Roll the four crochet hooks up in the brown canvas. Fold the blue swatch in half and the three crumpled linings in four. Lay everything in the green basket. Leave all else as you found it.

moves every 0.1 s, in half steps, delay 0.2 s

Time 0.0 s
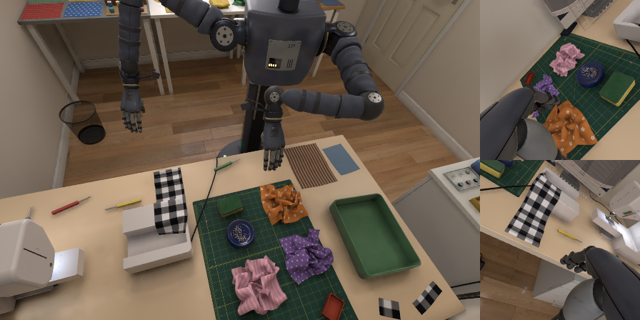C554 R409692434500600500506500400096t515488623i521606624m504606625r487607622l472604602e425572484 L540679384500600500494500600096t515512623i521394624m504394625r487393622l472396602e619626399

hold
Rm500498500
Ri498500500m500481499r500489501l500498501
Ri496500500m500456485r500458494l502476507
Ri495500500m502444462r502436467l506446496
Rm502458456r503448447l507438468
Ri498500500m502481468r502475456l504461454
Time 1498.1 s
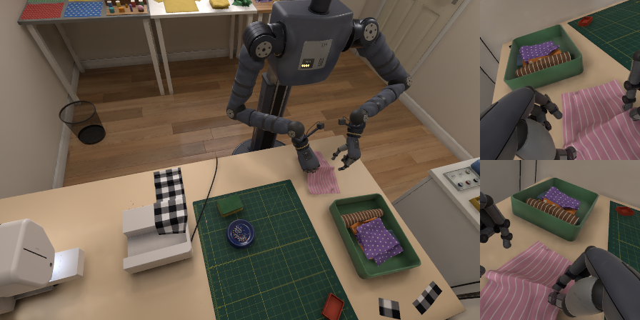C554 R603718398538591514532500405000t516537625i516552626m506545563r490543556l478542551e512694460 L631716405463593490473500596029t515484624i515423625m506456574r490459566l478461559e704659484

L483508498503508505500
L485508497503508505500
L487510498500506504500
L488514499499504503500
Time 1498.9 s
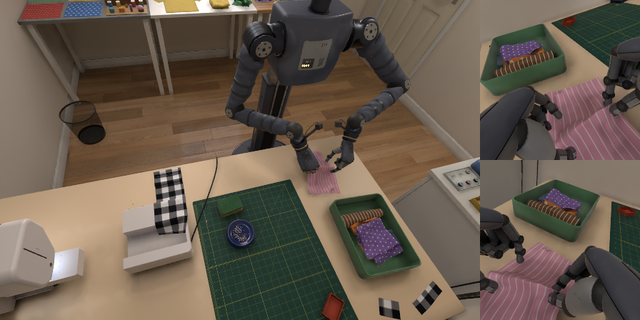C554 R603719398540591514533500406000t516537625i516552626m506545563r490543556l478542551e511693460 L624721404458591494481498598029t515484624i515423625m506456574r490459566l478461559e702662482

L497522499
L499520498
L500514500
L500510500
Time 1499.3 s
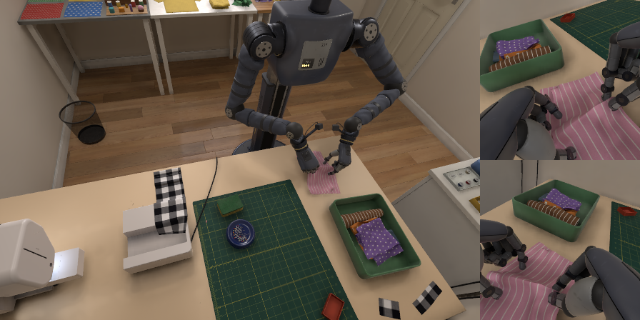C554 R603719398540591514533500406000t516537625i516552626m506545563r490543556l478542551e511693460 L624726404458591494481498598029t515484624i515423625m506456574r490459566l478461559e700664482

L500506500
hold
hold
hold
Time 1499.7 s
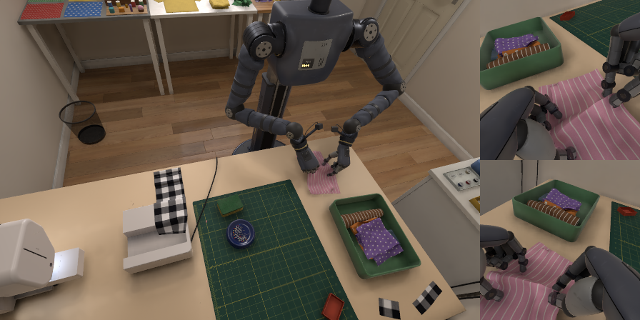C554 R603719398540591514533500406000t516537625i516552626m506545563r490543556l478542551e511693460 L624728404458591494481498598029t515484624i515423625m506456574r490459566l478461559e699665482

hold
hold
L501498502
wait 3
L498504501
L497508499
L500506500
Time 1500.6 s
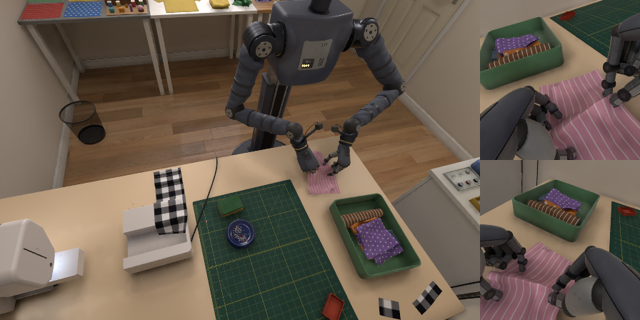C554 R603719398540591514533500406000t516537625i516552626m506545563r490543556l478542551e511693460 L624727404458591494481498598029t515484624i515423625m506456574r490459566l478461559e700665483

hold
L500502500
hold
hold
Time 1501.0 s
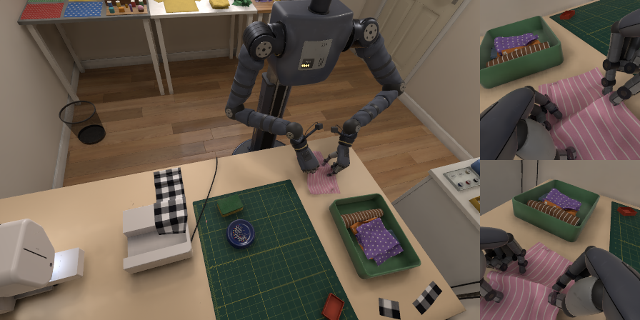C554 R603719398540591514533500406000t516537625i516552626m506545563r490543556l478542551e511693460 L624728404458591494481498598029t515484624i515423625m506456574r490459566l478461559e699665483

hold
L500502500
Li499500501
L498502501
L498504501
Li500499500
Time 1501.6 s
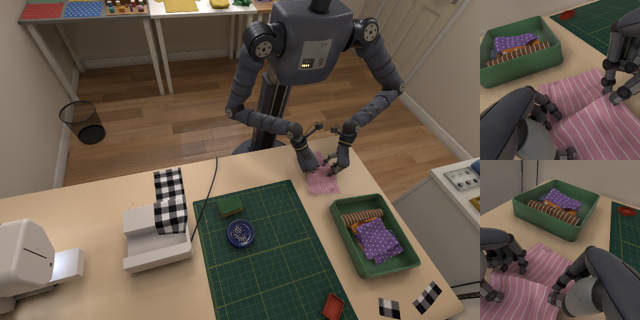C554 R603719398540591514533500406000t516537625i516552626m506545563r490543556l478542551e511693460 L624729404458591493481498598029t515484624i515423626m506456574r490459566l478461559e699665483

L500504500
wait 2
Lt500495500i500505500
hold
Lt500495500i500506500
L498504501t500496500i500506500
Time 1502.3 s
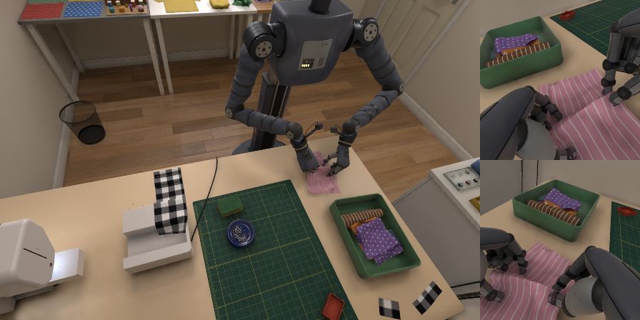C554 R603719398540591514533500406000t516537625i516552626m506545563r490543556l478542551e511693460 L624729404458591493481499598025t515481624i515426626m506456574r490459566l478461559e699665483

Lt500496500i500506500
Lt500496500i500506500
L499506503t500496500i500507500
Lt500496500i500507500
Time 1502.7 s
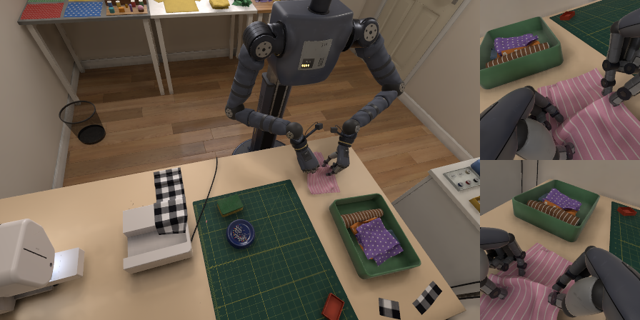C554 R603719398540591514533500406000t516537625i516552626m506545563r490543556l478542551e511693460 L624729404458591493481499598018t515477624i515430626m506456574r490459566l478461559e699665483

Lt499495500i500508499
Lt499495500i500509499
Lt500495500i501508499
Lt500495500
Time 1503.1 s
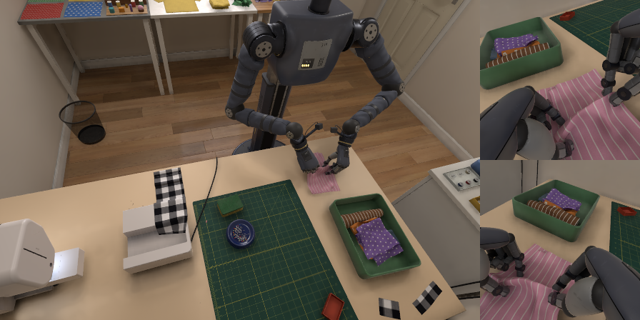C554 R603719398540591514533500406000t516537625i516552626m506545563r490543556l478542551e511693460 L624729404458591493481499598010t515472625i515438626m506456574r490459566l478461559e699665483

Lt500494500i501506500
L500504500t499494499i500505500
Lt499493499i500505500
Lt499493499i501507499
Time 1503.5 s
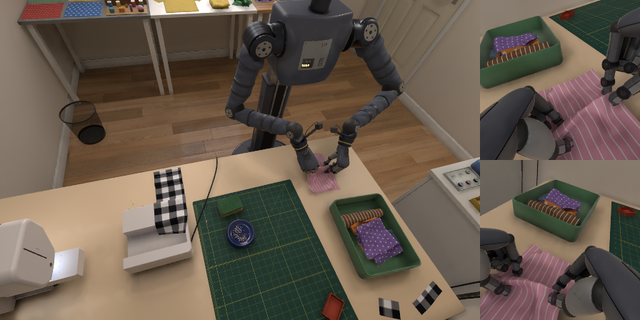C554 R603719398540591514533500406000t516537625i516552626m506545563r490543556l478542551e511693460 L624729404458591494481498598003t516468625i516444626m506456574r490459566l478461559e699665483

hold
L501504502t499495500i501507498
Lt499494499
Lt499497499i500502499
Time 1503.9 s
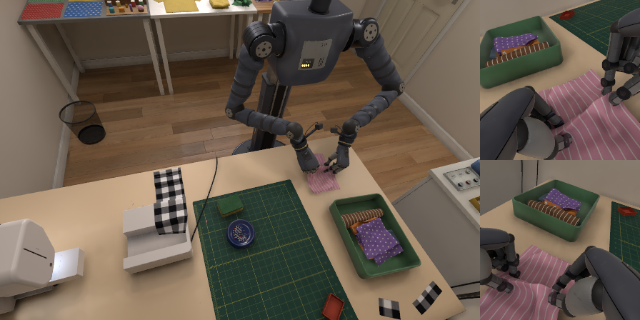C554 R603719398540591514533500406000t516537625i516552626m506545563r490543556l478542551e511693460 L624729404458591494481498598000t516464625i517447626m506456574r490459566l478461559e699665483

Lt499494498i501507498
Lt500489496i502512496m500500497r500500497l501499498
Lt500487496i502515495
Lm500500497r500500497l501499497
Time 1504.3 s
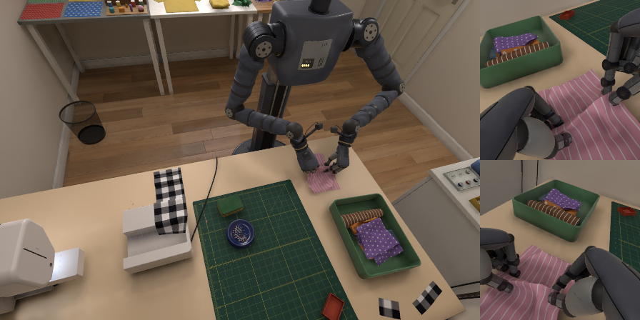C554 R603719398540591514533500406000t516537625i516552626m506545563r490543556l478542551e511693460 L624729404458591494481498598000t516464625i516448626m506456573r490459565l478461559e699665483

Lm500500497r500500497
Lm500500497l500500498
Lm500500497r500500497l500500498
Lm500500497r500500497l500500498
Lm500500497l500499498
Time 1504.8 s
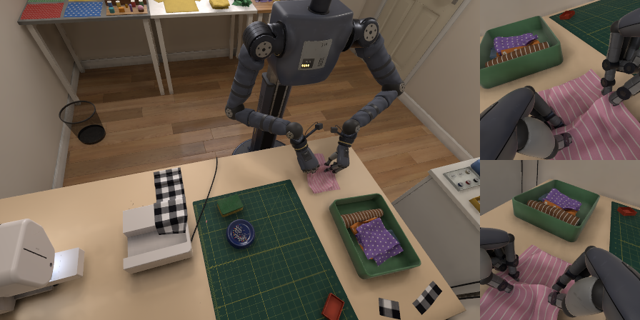C554 R603719398540591514533500406000t516537625i516552626m506545563r490543556l478542551e511693460 L624729404458591494481498598000t516464625i517449626m506456569r490459561l479460556e699665483

Lm500500497r500499497l500499498
Lm500500497l500499498
Ll500499498
Lm500499498r499499499
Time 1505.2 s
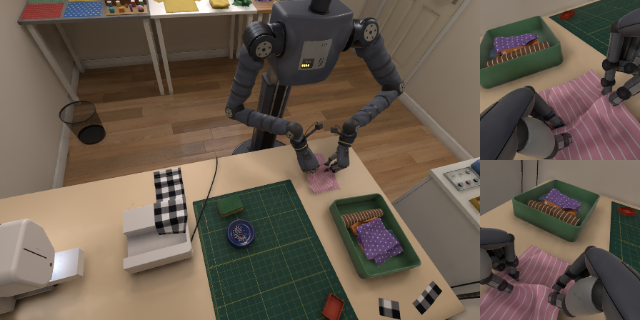C554 R603719398540591514533500406000t516537625i516552626m506545563r490543556l478542551e511693460 L624729404458591494481498598000t516464625i517449626m506456565r490459558l478459553e699665483

L500506500l500499499
hold
L501504502r500499499
hold
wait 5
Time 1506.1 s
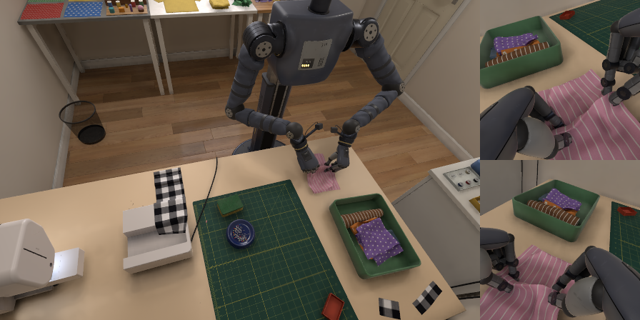C554 R603719398540591514533500406000t516537625i517552626m506545563r490543556l478542551e511693460 L624729404458591494481498598000t516464625i517449626m506455563r490457556l478458551e699665483

L500506500
hold
hold
L500504500
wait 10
Lt501484494i503515494
Rt500515495i503486495 Lt501477491i504522490
Lt501475490i504524489
Li502524488
Lt501475490
Li504524488
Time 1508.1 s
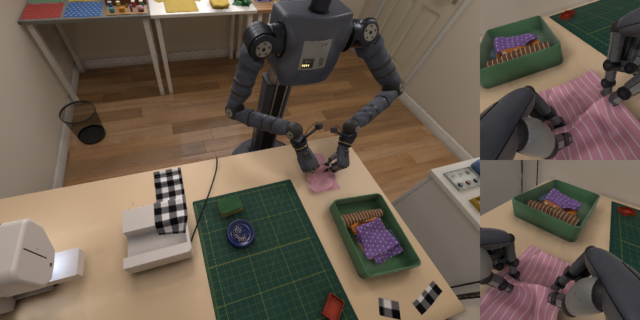C554 R603719398540591514533500406000t517537625i520551626m506545563r490543556l478542551e511693460 L624729404458591494481498598000t517464625i517449626m506455563r490457556l478458551e699665482

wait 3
R500498500 L501498502
R499494498 L502494504
R497492499 L503488501
R497492499 L502484499497500499500
R497490499 L502480499
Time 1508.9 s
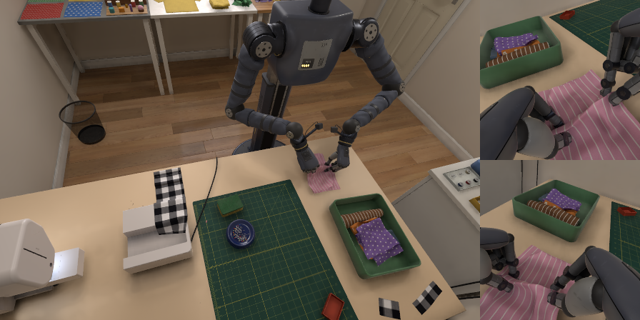C554 R603718397540591514533500406000t517537625i520551626m506545563r490543556l478542551e511693460 L624728404458591494481498598000t516463625i517449626m506455563r490457556l478458551e699665483

R497488499 L503480501497498499500
R498486501 L503476501497498499500
R498484501 L503476501497498499500
R499482498 L504472498497500499500
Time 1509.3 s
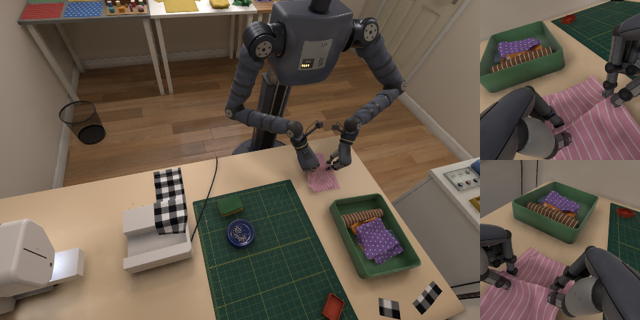C554 R602716397540591514533500406000t517537625i520551626m506545563r490543556l478542551e511693459 L624724404459591492480500598000t516463625i517449626m506455563r490457556l478458551e700664484

R501480497499500498500 L504470498497500499500
R503474496497500499500 L504470495497500499500
R503472496496500500500 L504468495497500499500
R502470495 L506466495496500500500
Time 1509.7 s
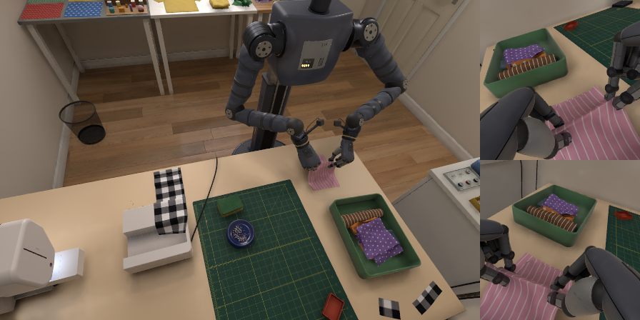C554 R602712397540591513533499406000t517537625i520551626m506545563r490543556l478542551e511693458 L625718404460591490480502598000t516463625i517449626m506455563r490457556l478458551e702662484

R503468494497500499500 L507464492496500500500
R505468493496500497500 L507466492497500499500e511482492
R504470491 L507466492496500497500e511482490
R504470491496500500500 L508468489
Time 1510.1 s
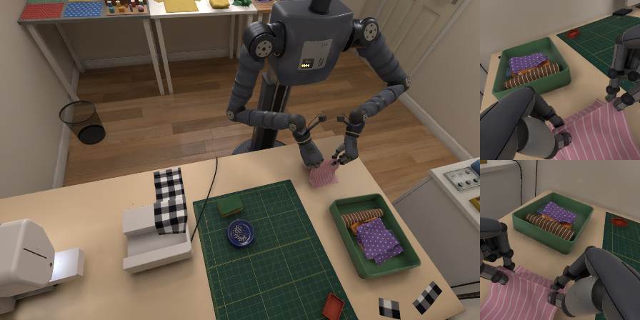C554 R603705396541591511533496406000t517537625i520551626m506545563r490543556l478542551e514693456 L626710402460591487480505598000t516463625i517449626m506455563r490457556l478458551e704659483

R506470490496500500500 L508470489496500500500
R508472489495498498500 L510472488495500498500
R509472486 L510472488495500498500
R508474485495500498500 L510474486496500500500
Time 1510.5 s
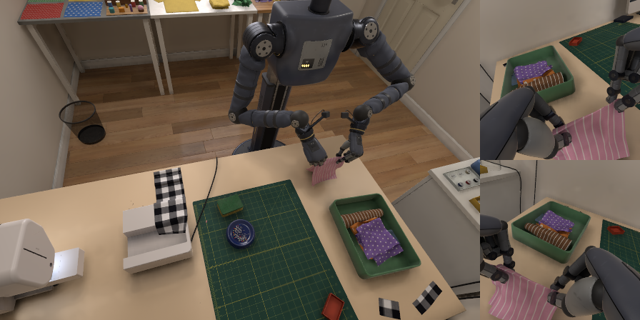C554 R604699394541591508533493406000t517537625i520551626m506545563r490543556l478542551e516693452 L628704400461591484480508598000t516463625i517449626m506455563r490457556l478458551e706656482

R508476485 L510476486496500500500
R510476486496500500500 L510476486496500497500
R510478486496500500500e510496477 L509478486496500497500
R509480486e504494473 L509480486497500499500
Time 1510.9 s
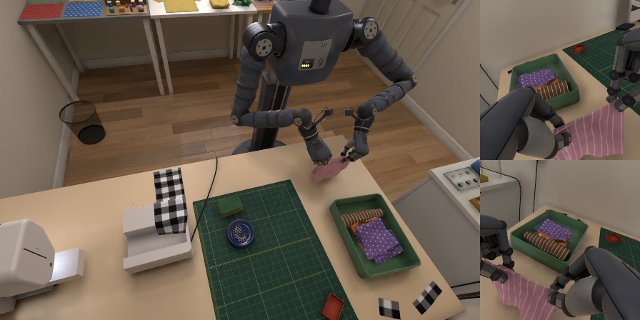C554 R606694391542590506534490406000t517537625i520551626m506545563r490543556l478542551e518693449 L630699397461590482480511597000t516463625i517449626m506455563r490457556l478458551e707654481

R509482486497500499500e499492471 L509482486496500500500
R509484486496500497500e496492471 L509486486
R507486487e495492473 L508488489497500499500
Re498494483
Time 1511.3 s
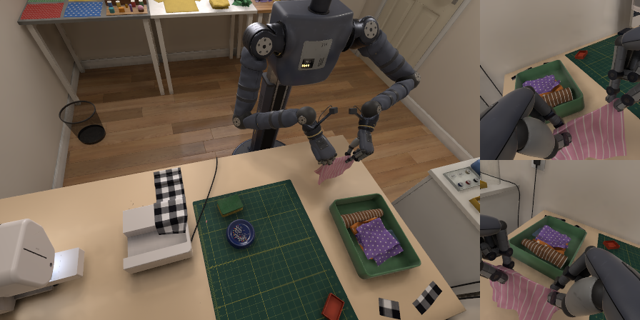C554 R608689387543590503534487407000t517537625i520551626m506545563r490543556l478542551e520691442 L632694394462590479480514597000t516463625i517449626m506455563r490457556l478458551e708652480

hold
hold
hold
hold
